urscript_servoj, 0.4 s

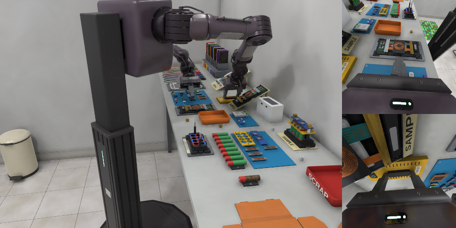R joints 85 27 -118 78 -30 4 88, 599 -45 881, 27 42 -87, -83 55 1, 63. L joints 83 35 -123 80 -32 56 -157, 413 70 900, -48 -71 -52, -83 56 0, 0. Torso joints 801. Base. Camera -562 -950 1391, 58 72 -39, 77 -64 -3
servoj([1.4919, 0.4638, -2.0550, 1.3623, -0.5226, 0.0637, 1.5393]) # right
rq_move(109) # right
servoj([1.4417, 0.6169, -2.1507, 1.3994, -0.5656, 0.9771, -2.7399]) # left
rq_move(255) # left
set_torso([0.801])
set_base([0.000, 0.000, 0.0000])

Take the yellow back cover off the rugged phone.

servoj([1.4912, 0.4583, -2.0529, 1.3578, -0.5258, 0.0641, 1.5412]) # right
rq_move(63) # right
